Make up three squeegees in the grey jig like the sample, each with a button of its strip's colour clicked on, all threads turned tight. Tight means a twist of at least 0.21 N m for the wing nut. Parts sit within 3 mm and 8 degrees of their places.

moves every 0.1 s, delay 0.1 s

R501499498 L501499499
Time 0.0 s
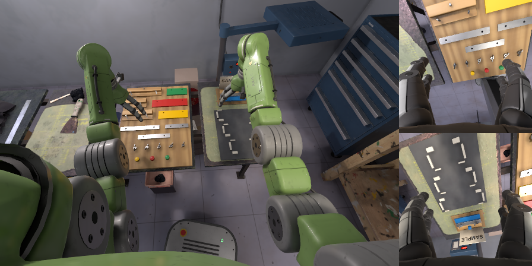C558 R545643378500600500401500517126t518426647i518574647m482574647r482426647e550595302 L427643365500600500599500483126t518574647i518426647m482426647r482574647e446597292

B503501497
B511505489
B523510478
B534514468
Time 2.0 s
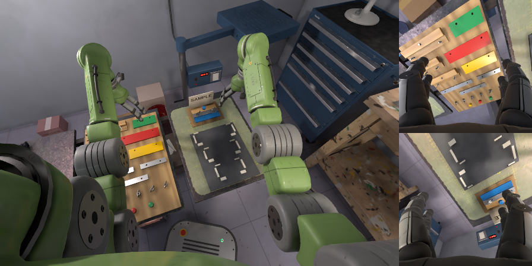C558 R545643378500600499401500517126t518426647i518574647m482574647r482426647e550595302 L427643365500600500599500483126t518574647i518426647m482426647r482574647e446597292

hold
R505499486 L498500498500508500500t500497500i500503500m500503500r500497500
R509501475 L495504500500518500500t500492500i500509500m500509500r500491500
R512502466 L492507502500528500500t500488500i500512500m500512500r500488500
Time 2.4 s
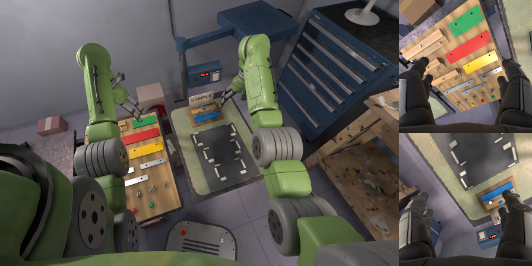C558 R546643375500600500401500517126t518426647i518574647m482574647r482426647e550596301 L426643366500600500597500475126t518572647i518428647m482428647r482572647e446597293

R514502462 L489508502501535500500t500490500i500511500m500511500r500489500
R515502458 L487509502501539500500t500492500i500511500m500511500r500489500
R516502458 L487509502501541501500t500494500i500511500m500511500r500489500
R518502459e507502464 L488509502500542501500t500495500i500511500m500511500r500489500e494516508
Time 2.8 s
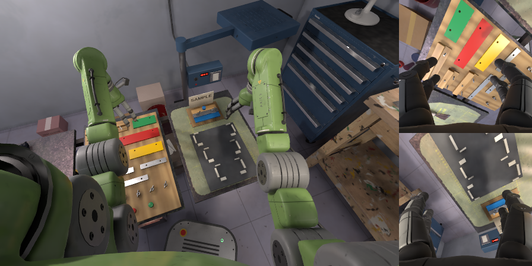C558 R551643360500600501401500517126t518426647i518574647m482574647r482426647e553602287 L421647367500600500573500432099t518558647i518443647m482443647r482557647e444601295

R520502460e507498464 L488509502500542501500t500494500i500511500m500511500r500489500
R523501461e507501467 L487509502500543500500t500493500i500511500m500511500r500489500e496509505
R525501463 L487510502500543500500t500492500i500511500m500511500r500489500
R528500465 L485510503500542500500t500491500i500505500m500505500r500495500
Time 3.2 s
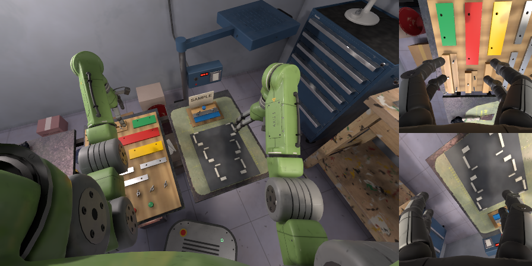C558 R559644344500600501401500517126t518426647i518574647m482574647r482426647e555604272 L416651368500600500520500402077t518550647i518457647m482457647r482543647e441607298

R530501467 L483512504501542500500t500491500i500504500m500504500r500496500
R533500470 L483512504501542500500t500491500
R535499472e504498489 L485512503501543501500t500499499i500508499m500508499r500492499e492517508
R537499475e504499493 L485511503500543501500t500491498i500520496m500520496r500480496e492516508
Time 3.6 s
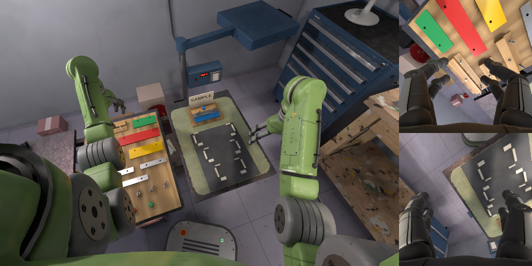C558 R572644332500600500401500517126t518426647i518574647m482574647r482426647e558605260 L409656371501600500461500408061t518539647i518462647m482462647r482538647e438610301

R538499477 L485511503500542501500t500497500i500503500m500503500r500497500
R539497479 L484511503500542501500t500499501i500493501m500493501r500507501
R539498481 L483513503500542500500t500502501
R534498485e509503501 L483512503501543500500e494500505
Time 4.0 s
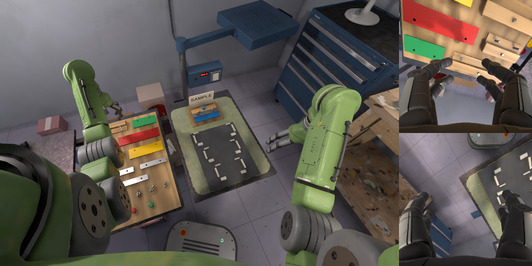C558 R588643323500600500401500517126t518426647i518574647m482574647r482426647e561605255 L402661372500600500415500447054t518537647i518467646m482467646r482533646e434615303

R527498489 L484512503501542500500
R515499494 L486511502501542501500
R505500497 L487508503500542501500
R501500498 L488508502500543501500
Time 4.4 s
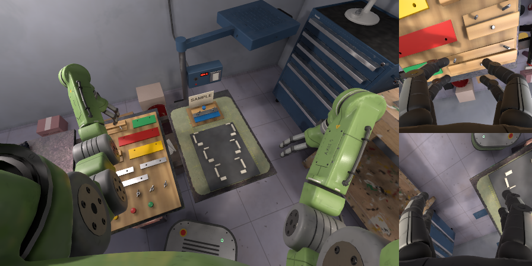C558 R597642319500600500401500517126t518426647i518574647m482574647r482426647e563606255 L395666374500600500400500504058t518537647i518463647m482463647r482537647e430615306

L488508502500543500500
L488509502501542500500
L487509502501542500500
L488509502501540501500
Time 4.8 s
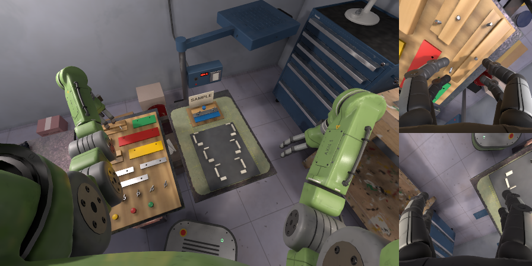C558 R597642319500600500401500517126t518426647i518574647m482574647r482426647e564606255 L390671375500600500421500561058t518537647i518463647m482463647r482537647e427614308

L489507502500536501500
L491506501500529501500
L494504501501521500500
L497503500501514500500
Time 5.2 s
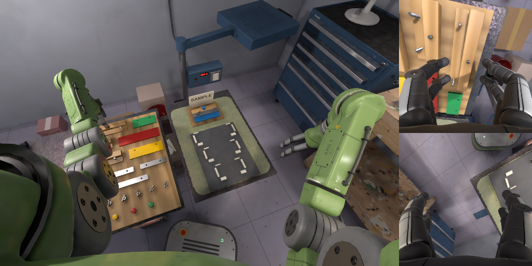C558 R597642319500600500401500517126t518426647i518574647m482574647r482426647e564606255 L385674376500600500457500590058t518537647i518463647m482463647r482537647e424612310

L498501499500508500500
L499499499500504501500
L500498499
hold
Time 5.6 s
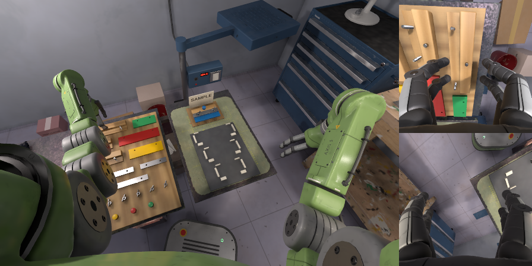C558 R597642319500600500401500517126t518426647i518574647m482574647r482426647e564606255 L384675377500600500467500594058t518537647i518463647m482463647r482537647e424612310

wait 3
L501498498
R501499498 L502498498
hold
hold
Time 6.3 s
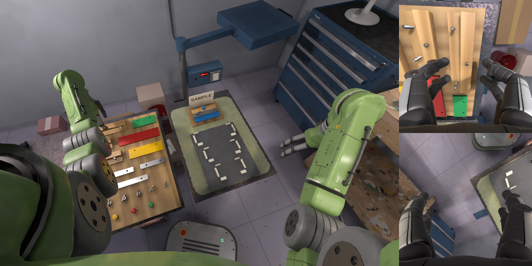C558 R597642319500600500401500517126t518426647i518574647m482574647r482426647e564606255 L384675377500600500467500594058t518537647i518463647m482463647r482537647e424612310

hold
L500508500t500497500i500503500m500503500r500497500
L500517501500500499500t500495500i500505500m500505500r500495500
L500520501t500495500i500505500m500505500r500495500
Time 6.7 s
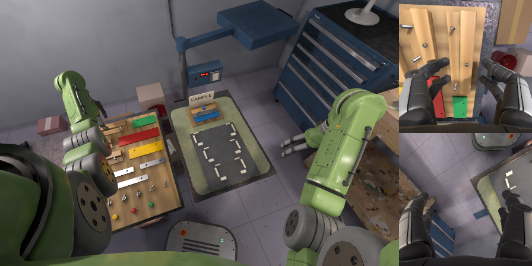C558 R597642319500600500401500517126t518426647i518574647m482574647r482426647e563606255 L384677377500600500467500594055t518535647i518464647m482464647r482536647e424612310

L500518500t500497499i500504499m500504499r500496499
L501516499t500489498i500515497m500515497r500485497
L501512499t500497500i500504500m500504500r500496500
Lt500502501i500498501m500498501r500502501
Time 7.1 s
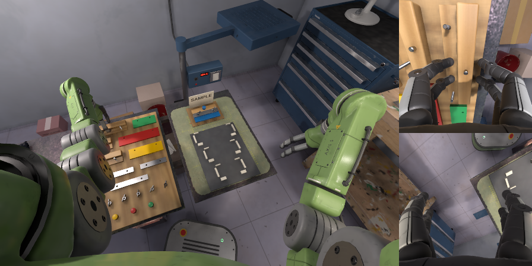C558 R597642319500600500401500517126t518426647i518574647m482574647r482426647e564606255 L384685377501600500467500594036t518526646i518475645m482475645r482525645e423611311

L501501499
Li500494501m500495501
L501501498m500495501
Lt500496500i500501501m500501501r500497500
L501499498t500494500i500503501m500504501r500495500
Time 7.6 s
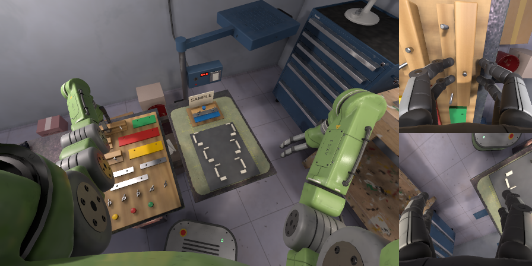C558 R597642319500600500401500517126t518426647i518574647m482574647r482426647e563606255 L384685378500600500467500594043t518530647i518472646m482472646r482530647e423611312

L501498498t500494500i500504501
Lt500494500i500505500m500505500r500495500
Lt500494500i500505500m500506500r500495500
Lt500494500i500505500m500506500r500495500
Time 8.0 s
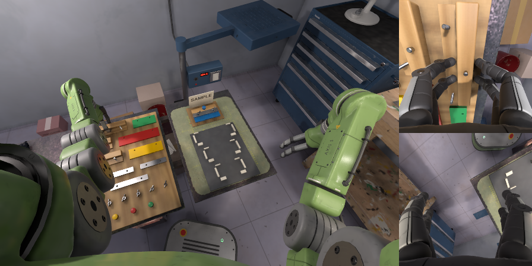C558 R597642319500600500401500517126t518426647i518574647m482574647r482426647e563606255 L384685377500600500467500594032t518523647i518475647m482476647r482525646e423611311

Lt500499500i500505500m500501500r500495500
Li500500499r500498500
Lt500487495i500516494m500517494r500486495
Lt500476490i500530487m500531486r500471487
L501497499t500470485i500540479m500541478r500462479
